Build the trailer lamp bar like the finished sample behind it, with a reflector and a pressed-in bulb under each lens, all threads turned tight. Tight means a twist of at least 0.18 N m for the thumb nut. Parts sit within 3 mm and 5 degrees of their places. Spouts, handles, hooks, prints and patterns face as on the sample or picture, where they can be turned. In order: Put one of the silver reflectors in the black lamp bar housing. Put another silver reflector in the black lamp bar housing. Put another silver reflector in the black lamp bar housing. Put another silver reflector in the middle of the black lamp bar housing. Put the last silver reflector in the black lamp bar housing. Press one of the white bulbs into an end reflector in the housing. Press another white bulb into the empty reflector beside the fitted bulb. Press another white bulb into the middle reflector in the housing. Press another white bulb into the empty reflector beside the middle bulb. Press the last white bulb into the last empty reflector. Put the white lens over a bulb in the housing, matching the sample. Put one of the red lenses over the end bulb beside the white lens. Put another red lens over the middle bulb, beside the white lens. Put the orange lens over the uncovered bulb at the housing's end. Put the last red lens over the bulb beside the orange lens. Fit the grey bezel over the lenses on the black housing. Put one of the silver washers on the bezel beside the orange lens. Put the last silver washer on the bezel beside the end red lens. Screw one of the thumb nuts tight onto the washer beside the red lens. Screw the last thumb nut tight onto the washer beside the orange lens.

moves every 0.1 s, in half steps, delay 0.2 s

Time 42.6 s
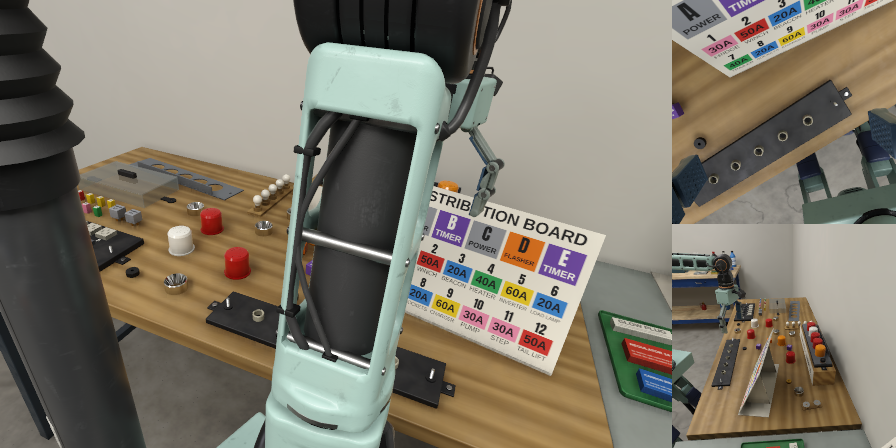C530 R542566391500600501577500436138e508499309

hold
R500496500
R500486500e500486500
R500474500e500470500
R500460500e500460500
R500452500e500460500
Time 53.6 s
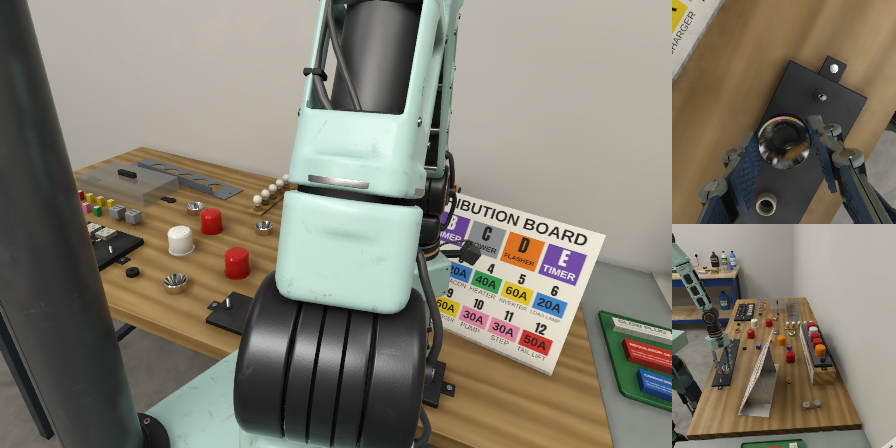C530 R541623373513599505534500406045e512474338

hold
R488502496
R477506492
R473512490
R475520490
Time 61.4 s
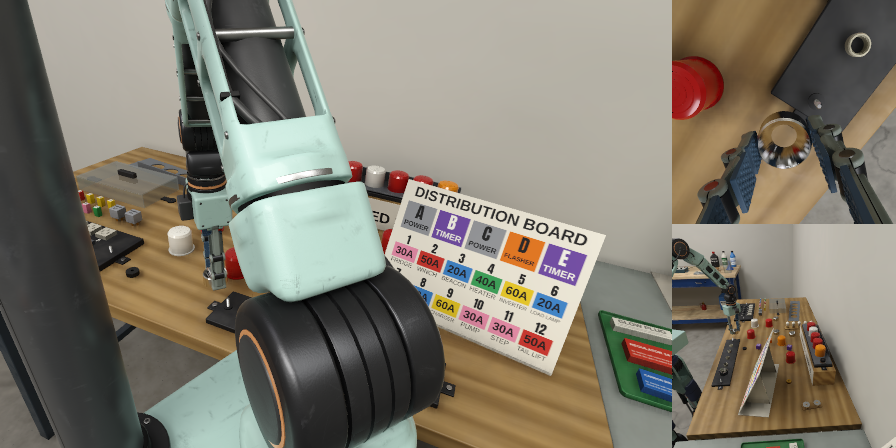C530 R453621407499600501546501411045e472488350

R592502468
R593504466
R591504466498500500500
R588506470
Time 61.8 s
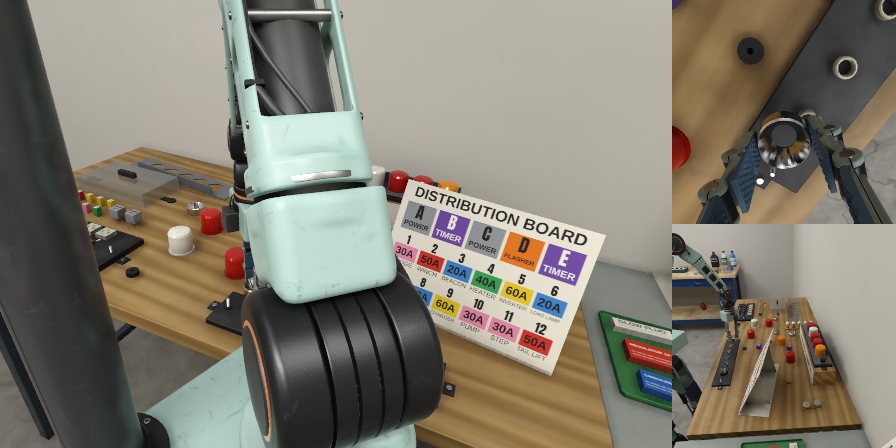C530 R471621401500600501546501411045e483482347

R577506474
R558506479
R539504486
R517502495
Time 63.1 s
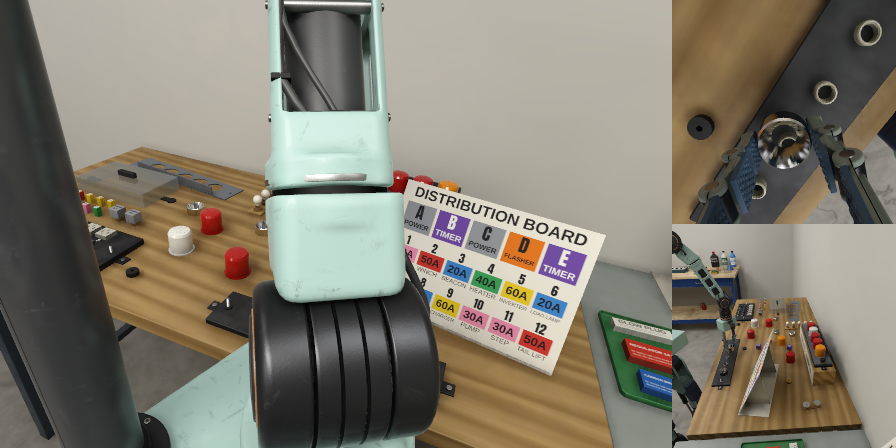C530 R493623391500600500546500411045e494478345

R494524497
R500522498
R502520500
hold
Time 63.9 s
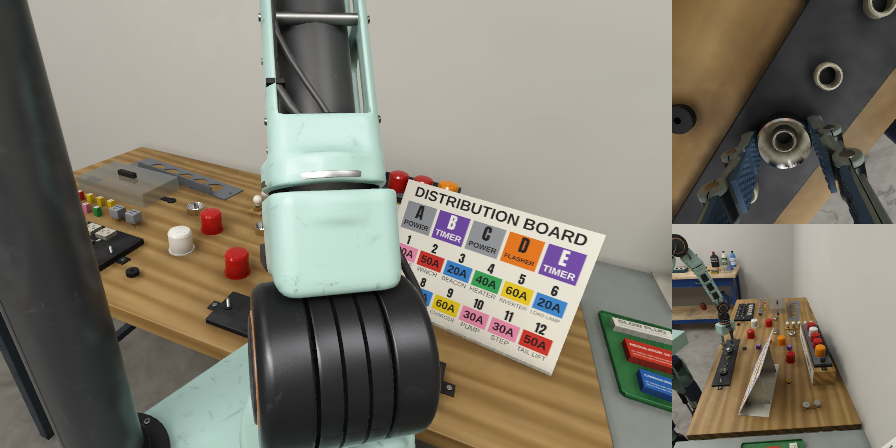C530 R489631389500600500546500411045e491482350

R500500500
hold
hold
hold
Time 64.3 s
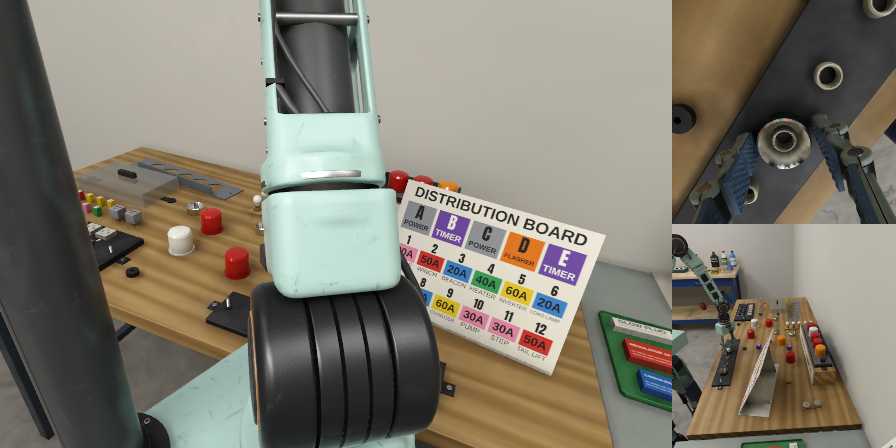C530 R489631389500600500546500411054e491482350

R500488500
R500470500
R504446501
R508428501
R520418501500502500500
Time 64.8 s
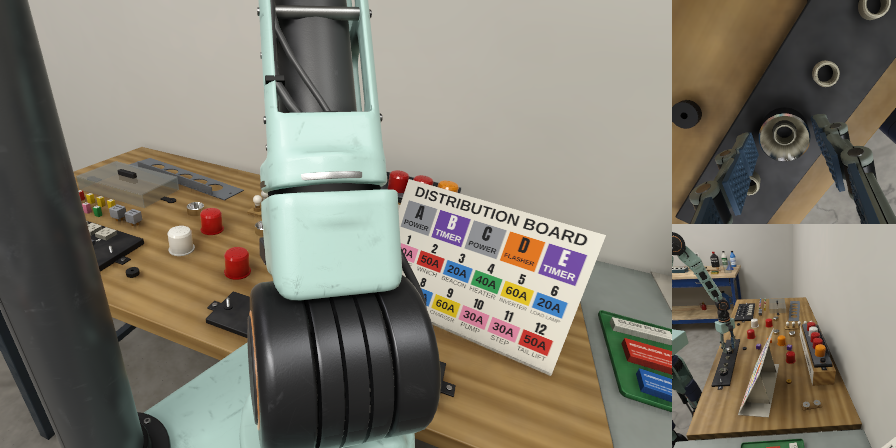C530 R489627389500600500546500411054e491480348

R536416504500504500508
R560428508498508500500
R575448510498510500500
R587474514500512500500
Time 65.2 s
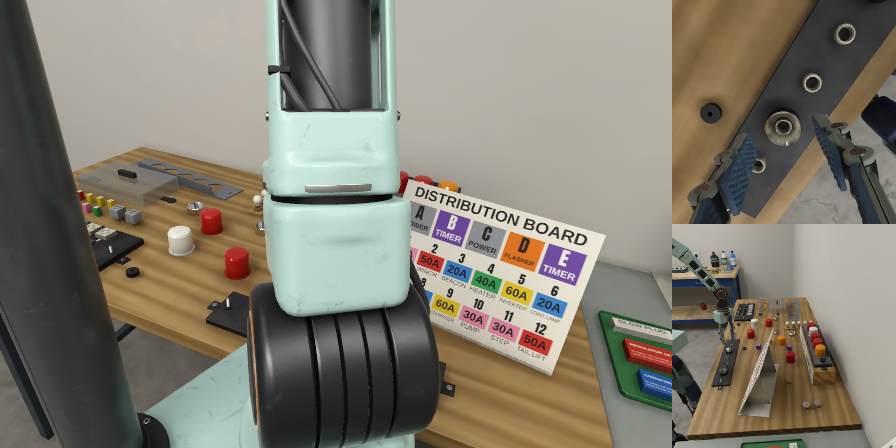C530 R493610389500600501544501410056e496472334

R593490513500512500500
R591498513498512500500
R581500511500510500500
R559502510500506498500
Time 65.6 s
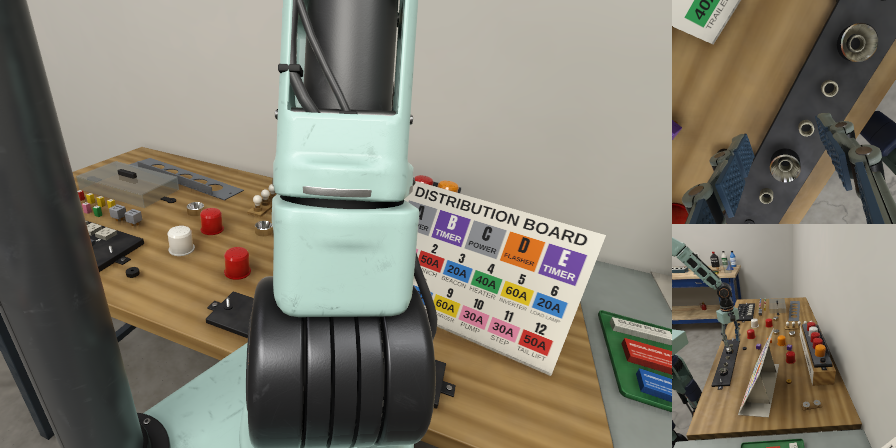C530 R515603392499600500536500407062e502470331

R540500504500504498500
R516500503
hold
hold
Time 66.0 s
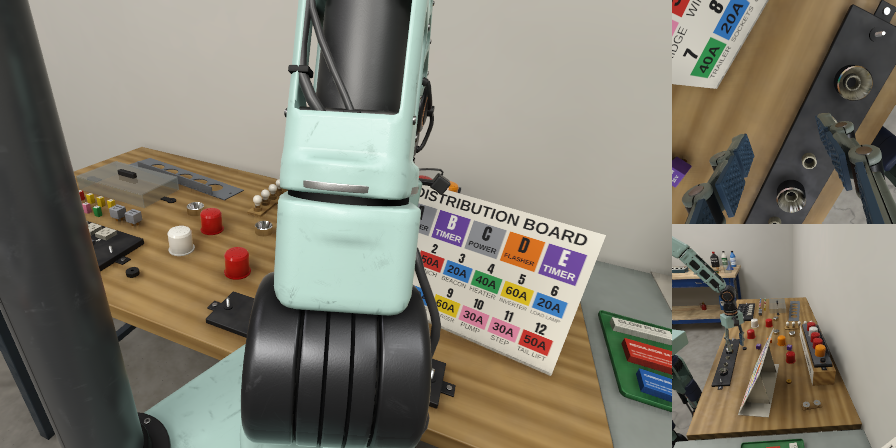C530 R527603394500600500531500405062e507471334

hold
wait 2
B500502501
B501505502
R500500502 B501508502
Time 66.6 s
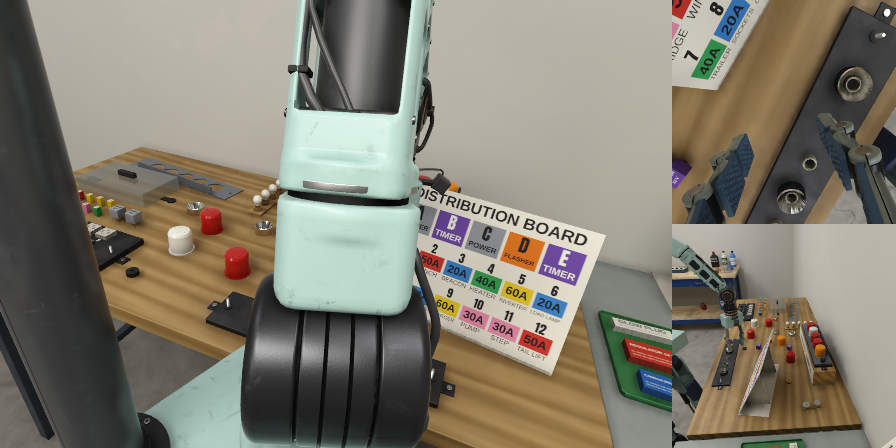C530 R526603394500600500531500405062e507471334

B501510503
B501512504
B501514505
B502516505
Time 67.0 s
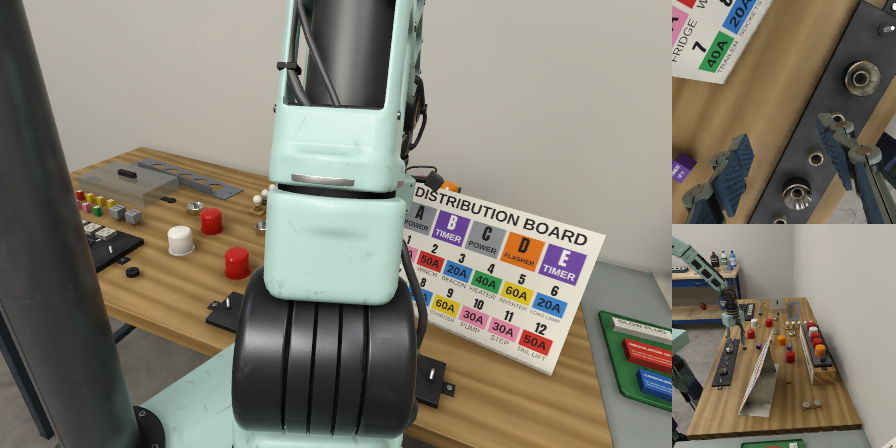C530 R524603396500600500532500405062e504471336

B502519506
B502521507
B502523508
B503525508
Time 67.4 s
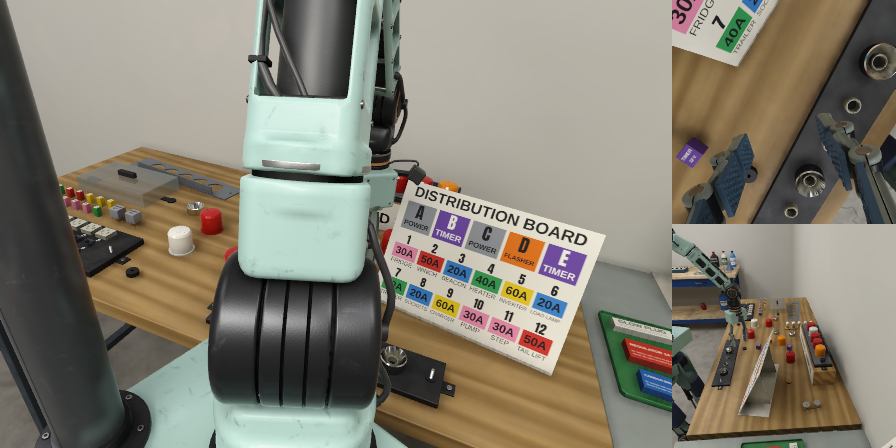C530 R517603402500600500533500406062e498471342

B503527508
B503529509
B503530510
B503531511
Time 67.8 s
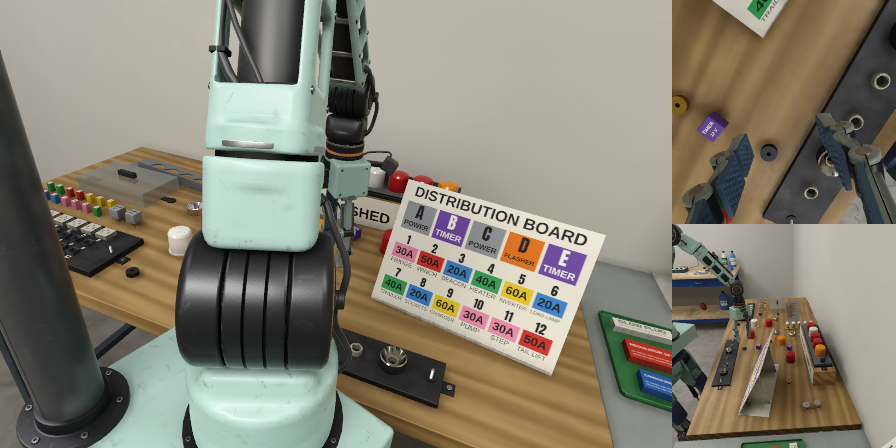C530 R507603410500600500536500407062e489471350

R500500500 B503533511
B503534511
B503535511
B503537512
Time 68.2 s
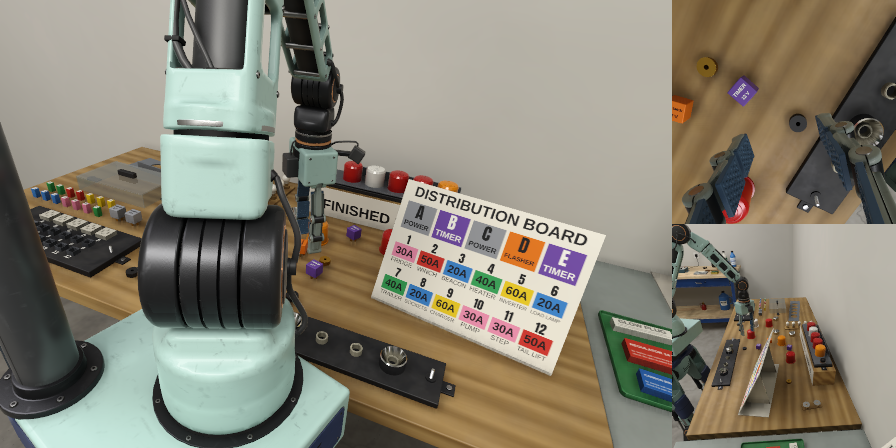C530 R493603420500600500539500408062e478471359

B504537512
B504538513
B504538513
B504540513
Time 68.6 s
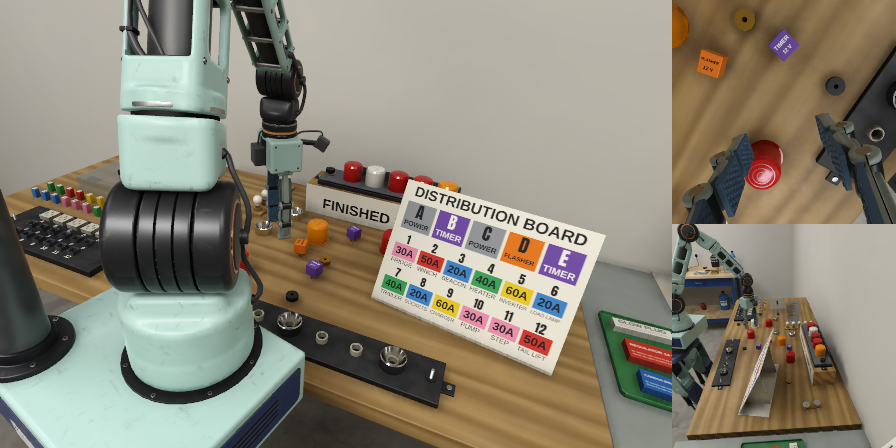C530 R477603431500600500542500409062e464471370

B504540512
B503540513
B503538513
B504539513
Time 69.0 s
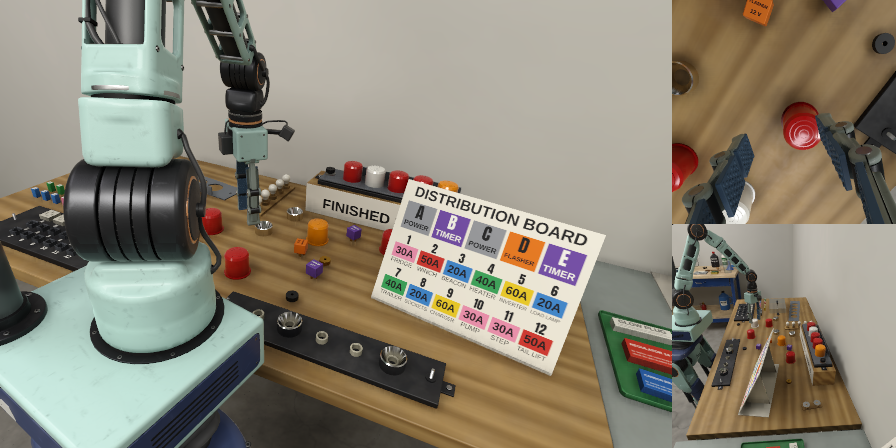C530 R459603443500600500546500411062e448471381

B504539512
B504538512
B504538513
B503537513
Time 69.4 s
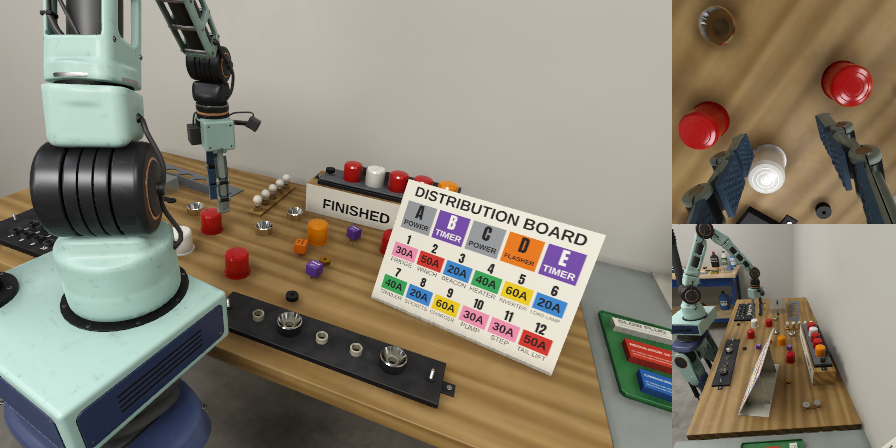C530 R442603452500600500549500413062e432471391

B503536512
B503535511
B504535511
B504533511
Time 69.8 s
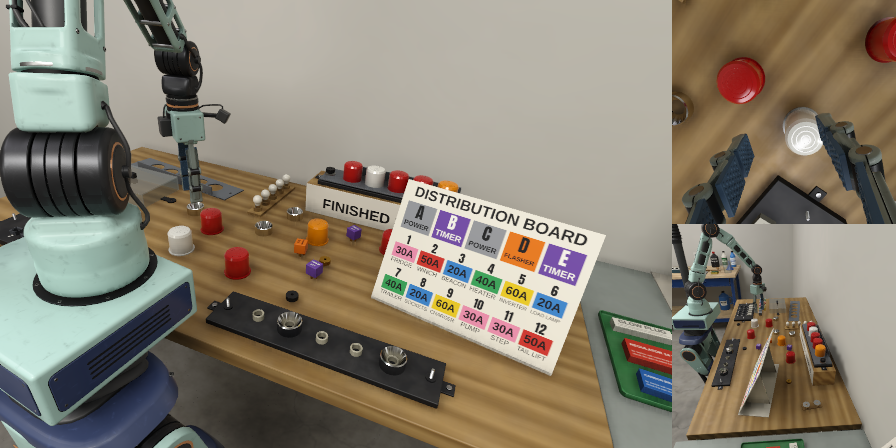C530 R422603463500600500553500415062e417471400

B503531510
B502530510
B502528509
B503526509
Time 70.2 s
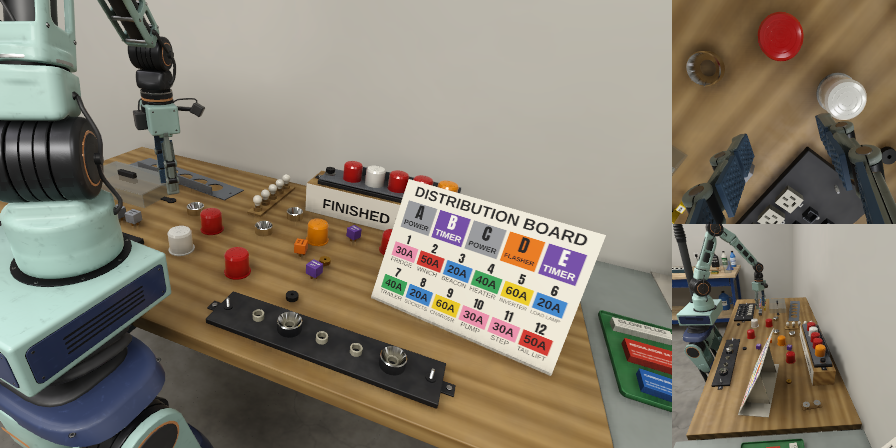C530 R406603471500600500555500417062e403471408

B503524508
B503522507
B502520506
B501518506
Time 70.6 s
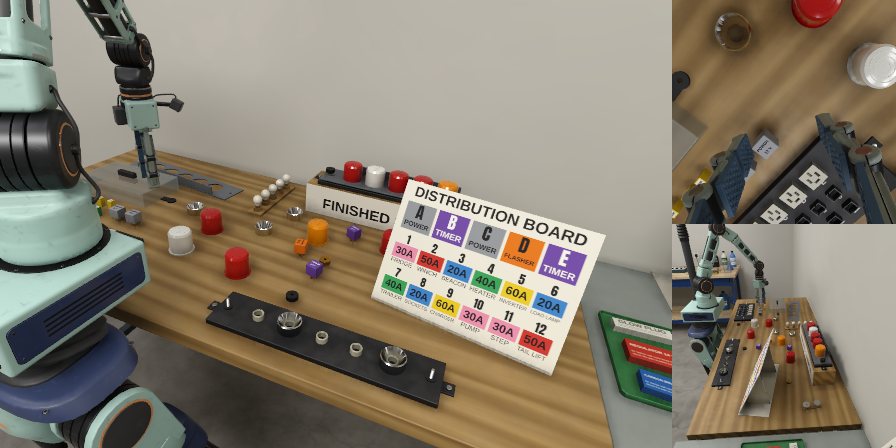C530 R393603476500600500558500418062e391471414

B501516505
B502513504
B502511504
B501509503
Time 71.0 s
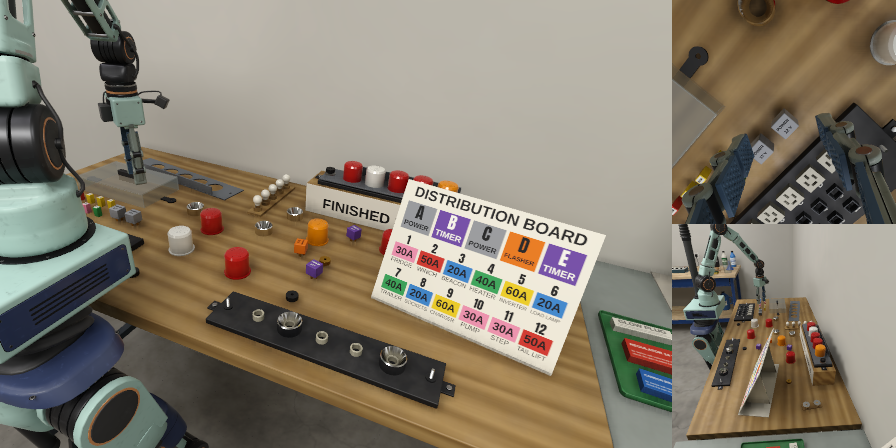C530 R385603480500600500559500419062e383471417

B500506502
B500504501
hold
hold
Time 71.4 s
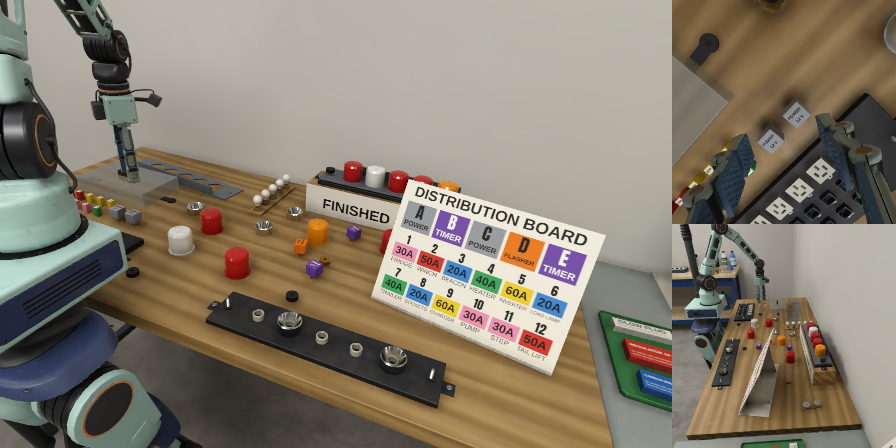C530 R379603482500600500560500420062e379471419

hold
R513500506500502500500
R528500515500504500500
R550500526500508500500
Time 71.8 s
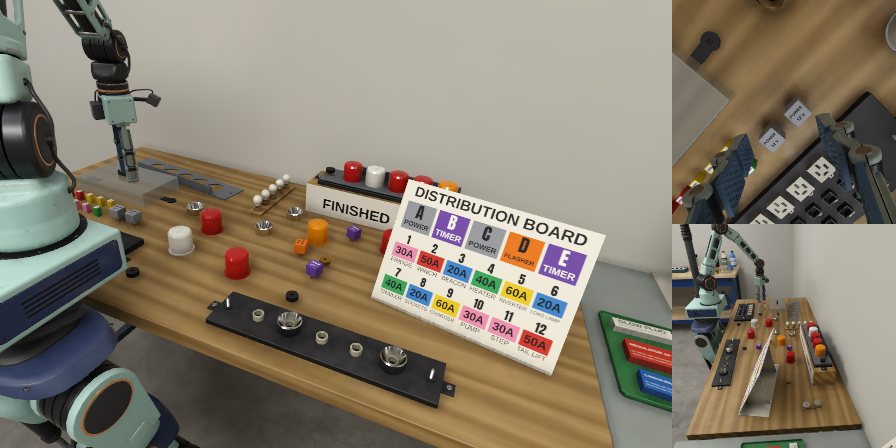C530 R379603482500600500560500420062e379471419

R569502535500510500500
R578506541500510500500
R578514541500510500500
R571536538500510500500
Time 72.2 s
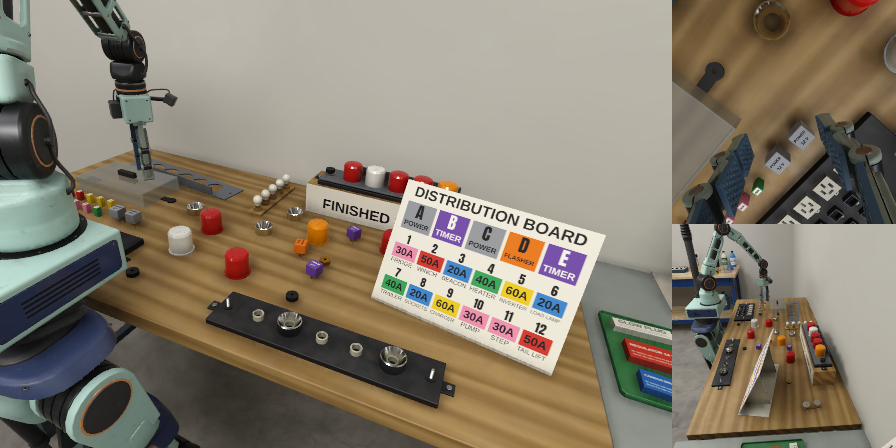C530 R389603487500600500556500417062e382473424

R562560532500510500500
R548574526502508498500
R537574520502506498500
R524556512
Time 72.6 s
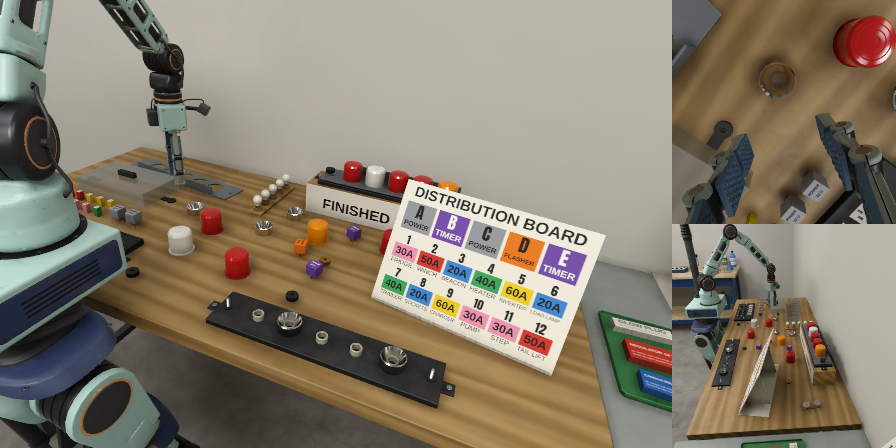C530 R405611496499600499549500413062e387480435

R515540506
R506520503
hold
R500498500500502500500
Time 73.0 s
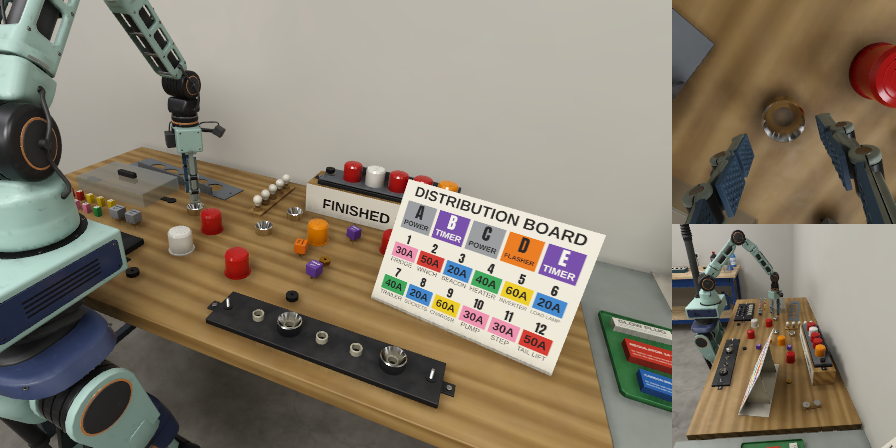C530 R412624499500600499547500412062e391488445

R500498500
hold
R500502500
R502510500
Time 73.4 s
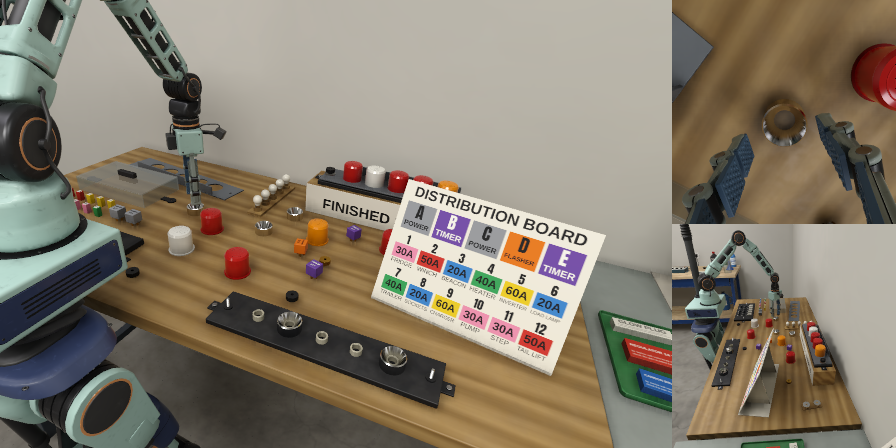C530 R412625499500600500546500411062e391488445

R504518499
R502528498
R500536500
R502532500
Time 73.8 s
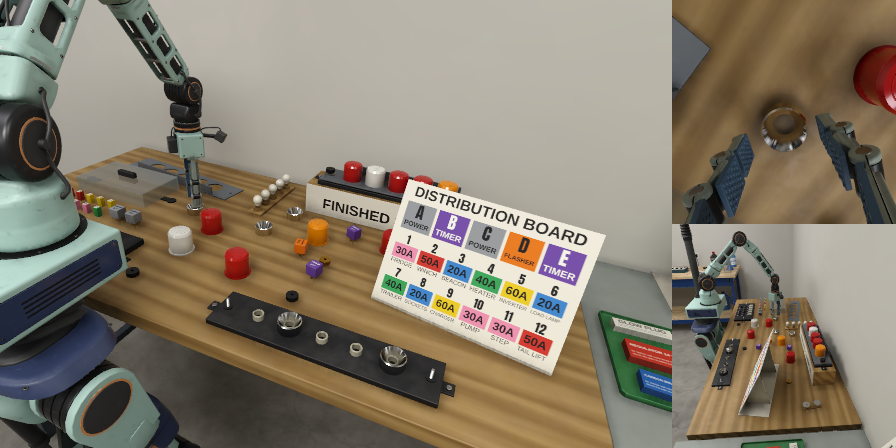C530 R412627499500600500546500411062e391489446

R502522500
R500510500
hold
hold
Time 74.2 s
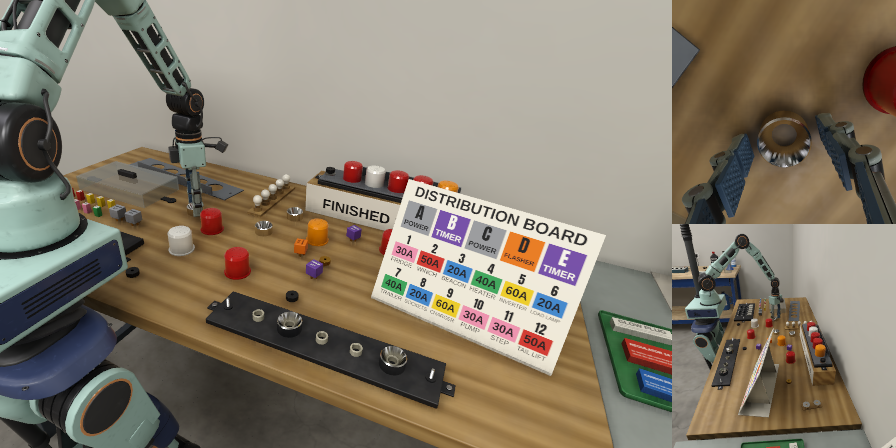C530 R413634499500600500546500411062e392493450

R500500500500500500480
hold
hold
hold
hold
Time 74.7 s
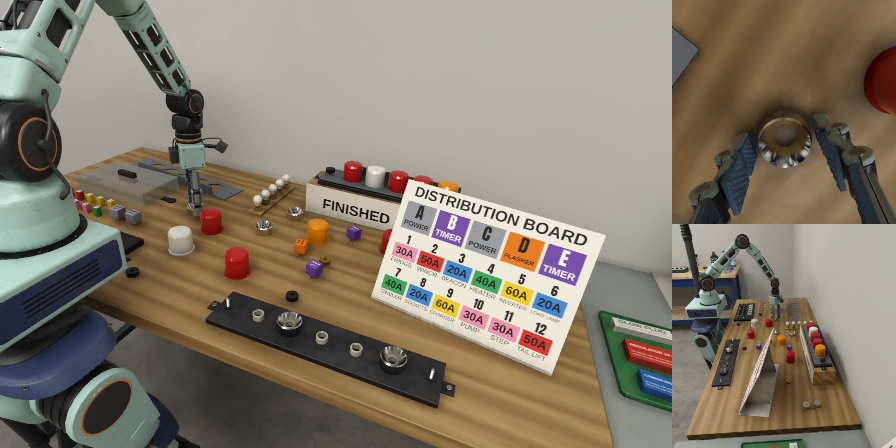C530 R412634499500600500546500411050e393493450

hold
R500486498500500500495
R503468496
R511446484
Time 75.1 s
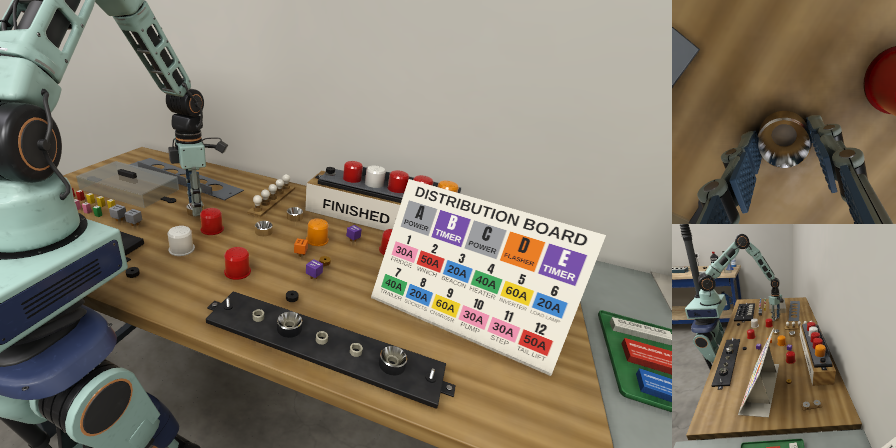C530 R412633499500600500546500411045e393493450

R521432469500502500500
R535434447500504500500
R546446430500506500500
R551458421498506500500
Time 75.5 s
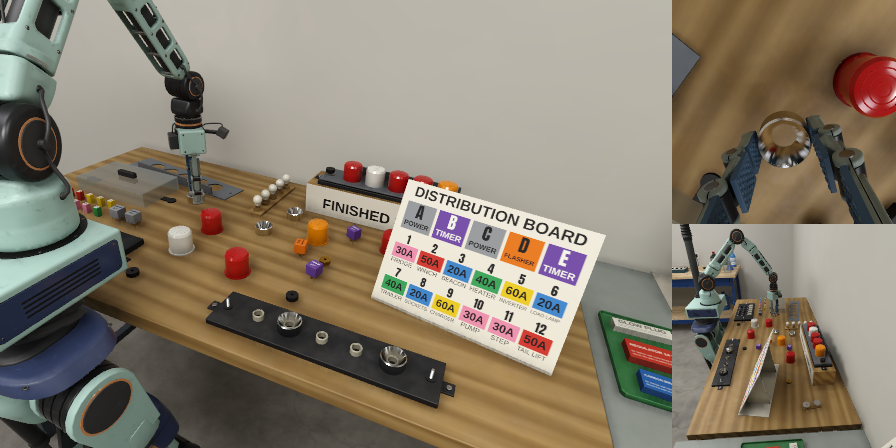C530 R416621494500600501545501411045e393486442

R556468418498506500500
R559478412498506500500
R559484410498506500500
R557488412498506500500
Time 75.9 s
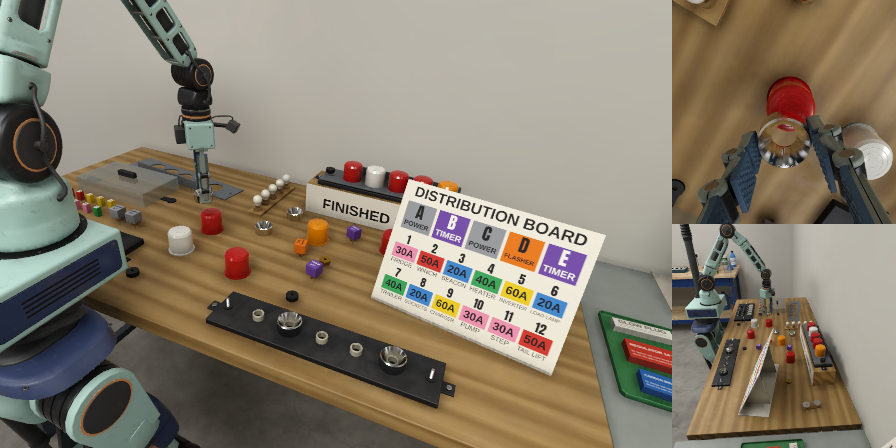C530 R428612476500600501541501409045e397476429

R559492412498508500500
R561496413498508500500
R559498412500506500500
R557500412500506500500
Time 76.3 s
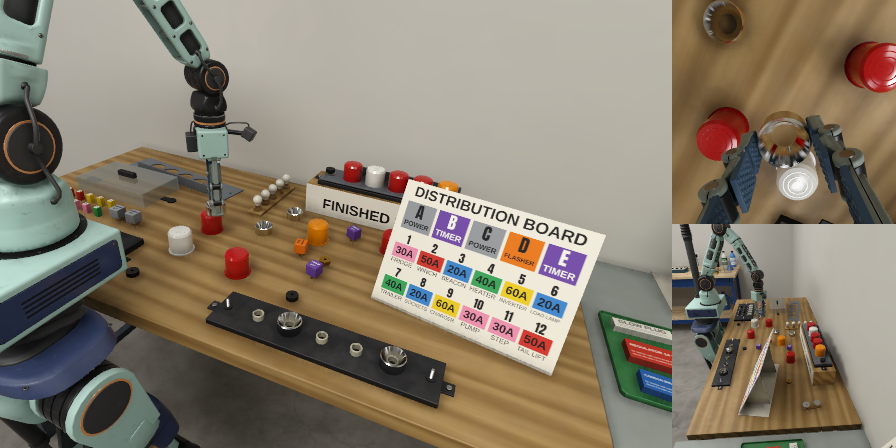C530 R441610456500600500536500407045e402471418

R556504414498506500500
R558508414498506500500
R558512414498506500500
R559516412498508500500
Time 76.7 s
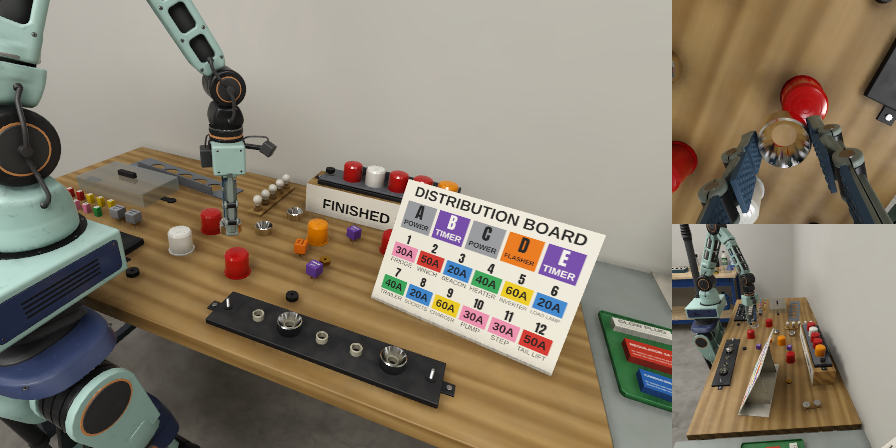C530 R454610436500600501532501405045e408469411

R558520414498508500500
R558524416500506498500
R556528416500506498500
R553532419498506500500
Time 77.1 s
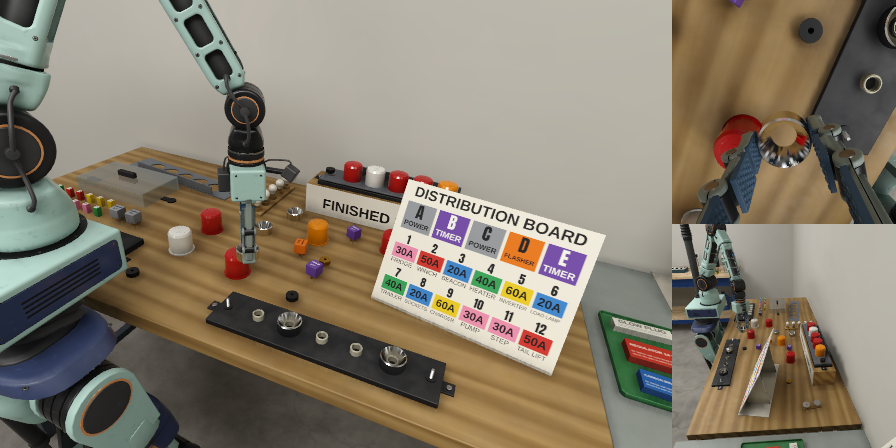C530 R467614417499600500526500404045e417471408

R550532429498506500500
R537526447
R522518465500502498500
R511508484
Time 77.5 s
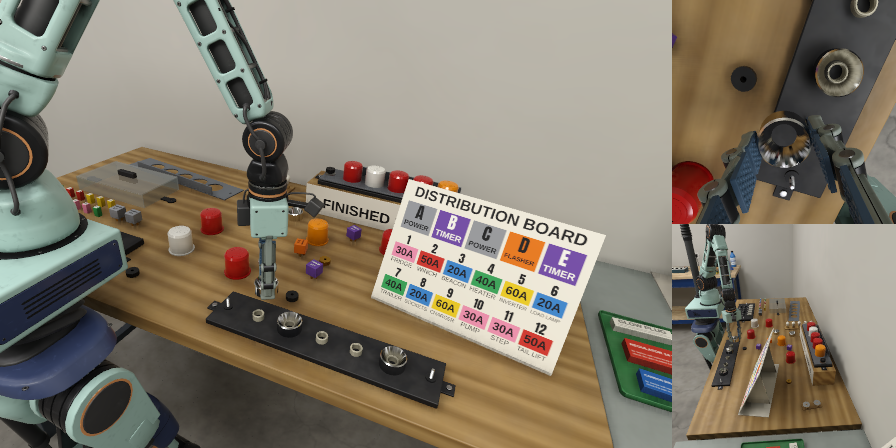C530 R478621400499600500522500402045e431476404

hold
hold
R500500500
R498500498
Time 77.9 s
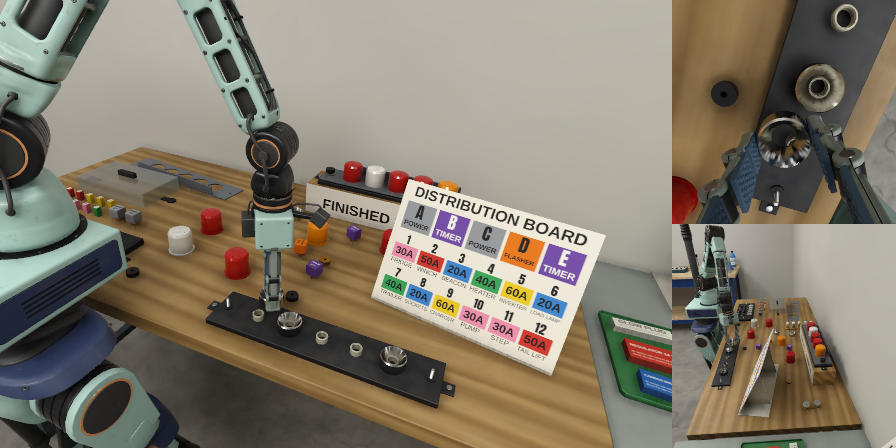C530 R481623396500600500522500402045e435478402

R489502494
R479506491
R474514488
R476522488
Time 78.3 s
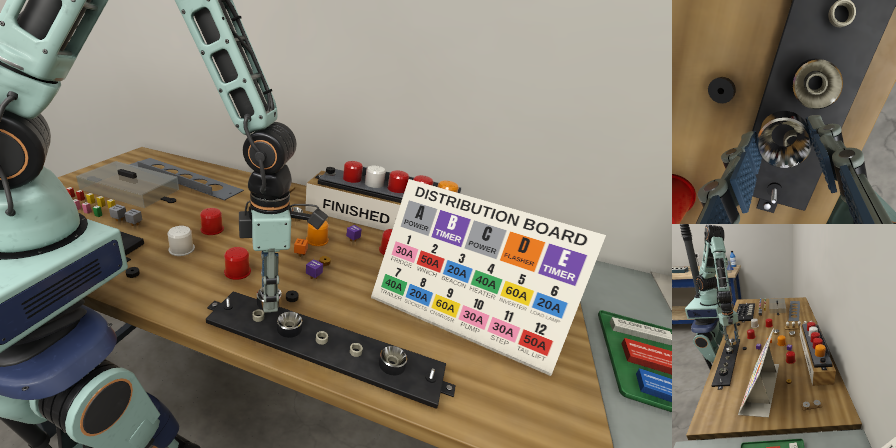C530 R479623395500600500522500402045e434477402

R485526494
R494524499
R500520500
R502518500
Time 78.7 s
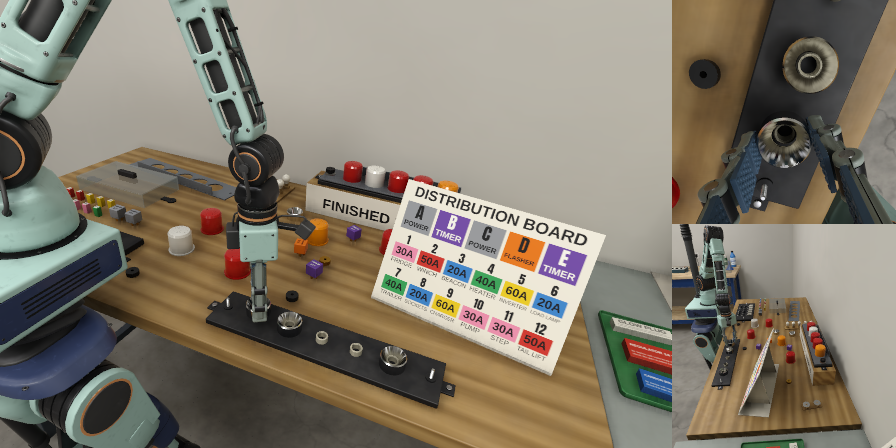C530 R475628393500600500522500402045e436478400

R502510500
hold
hold
R500500500500500500510
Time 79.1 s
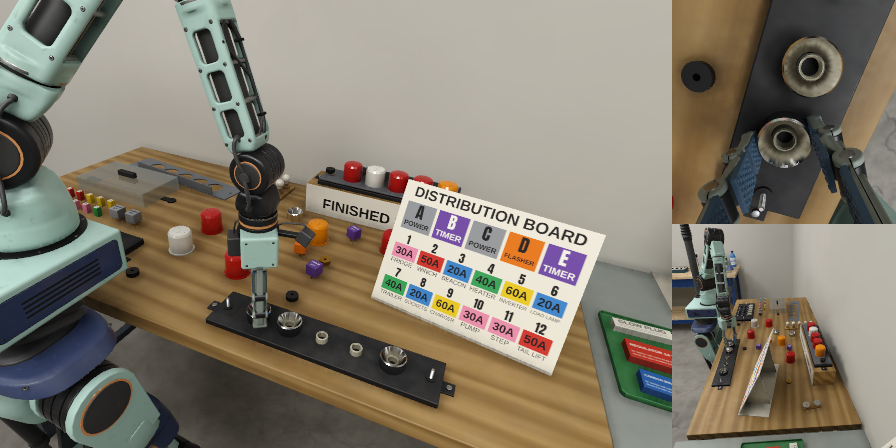C530 R475631393500600500522500402045e440480400

R500500500500500500509
hold
hold
hold
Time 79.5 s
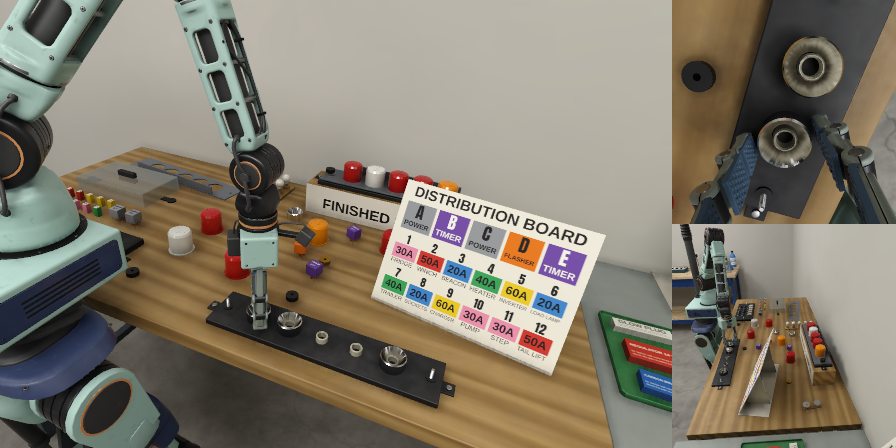C530 R475631393500600500522500402054e439480400

hold
R500488500
R499476504
R497468518
R494468538500500500508
